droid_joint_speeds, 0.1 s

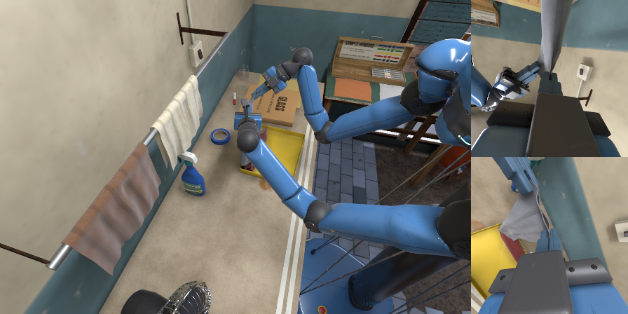R joints 26 34 120 34 -111 -79, 603 -336 1246, 71 25 -66, 71 -29 65, 6. L joints -26 38 85 55 -66 132, 615 -237 1244, 23 -95 -20, 97 22 6, 4. Torso joints 742. Base. Camera 456 525 1845, 18 -64 -75, -97 -25 -1

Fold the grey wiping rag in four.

[0.00, 0.00, 0.00, 0.00, 0.00, 0.00, 0.99, -0.02, 0.01, -0.01, -0.02, 0.02, 0.01, 0.94, 0.000, 0.000, 0.000, 0.00]
